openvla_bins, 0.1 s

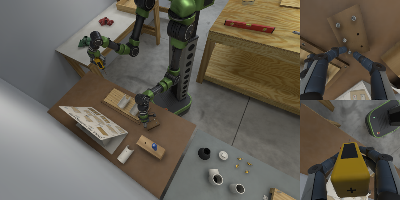R -408 -296 1177, 12 50 86, 99 -16 -5, 35, tips 0 -26 144, 12 26 146, -12 27 146. L -28 171 1089, 11 50 86, -3 86 -50, 51, tips 0 16 146, 12 -16 147, -12 -90 139. Base. Camera 1907, -11 -50 -86

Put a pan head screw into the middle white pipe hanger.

128 128 128 128 128 128 41 128 128 128 128 128 128 128 128 128 128 128 128 128 128 128 95 128 127 127 128 128 128 128 128 128 128 128 128
